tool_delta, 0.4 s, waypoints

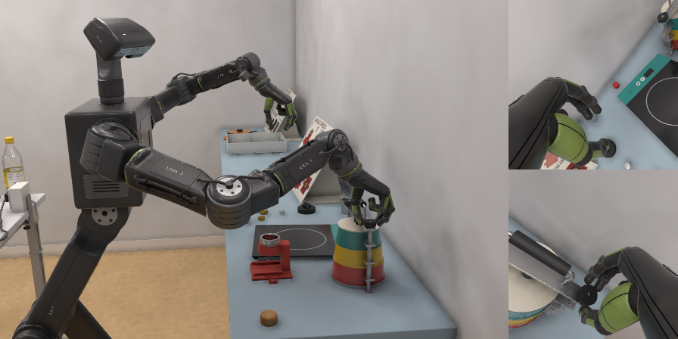R 270 471 1255, -1 100 -1, 99 1 12, 28, tips 15 26 123, 25 70 125, 5 67 124, -10 40 61, -21 39 55. L 72 322 1743, 0 100 1, -96 0 28, 35, tips 15 -22 125, 24 -71 125, 6 -71 125, -10 -41 66, -21 -39 59. Base. Camera 664, -1 26 97, 100 3 0

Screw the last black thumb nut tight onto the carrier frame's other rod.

R500501500498500413494t501503501i499495500m501497501r500500505l500500504 L499500501500500500499t500501500i500501500r500500500l500500500 B500500500
